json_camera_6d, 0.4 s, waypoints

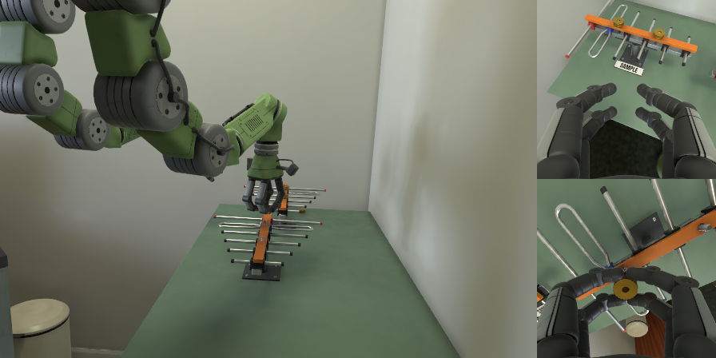R -12 85 1099, -4 98 21, -55 15 -82, 2, tips 19 -10 130, 18 8 130, -18 7 130, -18 -9 130. L -175 -20 1382, 65 68 35, 29 20 -94, 26, tips 18 21 147, 18 -21 147, -18 -21 147, -18 21 146. Base. Camera 444, 4 -98 -20
{"right": {"position": [-0.012, 0.085, 1.099], "rotation": [0.836, 0.149, -0.529, -0.548, 0.154, -0.822], "gripper": 0.002, "thumb": [0.019, -0.010, 0.130], "index": [0.018, 0.008, 0.130], "middle": [-0.018, 0.007, 0.130], "ring": [-0.018, -0.009, 0.130]}, "left": {"position": [-0.175, -0.020, 1.382], "rotation": [0.703, -0.708, 0.066, 0.290, 0.201, -0.936], "gripper": 0.026, "thumb": [0.018, 0.021, 0.147], "index": [0.018, -0.021, 0.147], "middle": [-0.018, -0.021, 0.147], "ring": [-0.018, 0.021, 0.146]}, "base": [0.000, 0.000, 0.000]}

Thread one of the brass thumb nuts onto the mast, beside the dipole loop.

{"right": {"position": [-0.009, 0.102, 1.099], "rotation": [0.837, 0.148, -0.527, -0.546, 0.149, -0.825], "gripper": 0.000, "thumb": [0.019, -0.005, 0.127], "index": [0.018, 0.001, 0.126], "middle": [-0.018, 0.001, 0.127], "ring": [-0.018, -0.002, 0.127]}, "left": {"position": [-0.176, -0.020, 1.382], "rotation": [0.704, -0.707, 0.066, 0.290, 0.202, -0.936], "gripper": 0.026, "thumb": [0.018, 0.021, 0.147], "index": [0.018, -0.021, 0.147], "middle": [-0.018, -0.021, 0.146], "ring": [-0.018, 0.021, 0.146]}, "base": [0.000, 0.000, 0.000]}
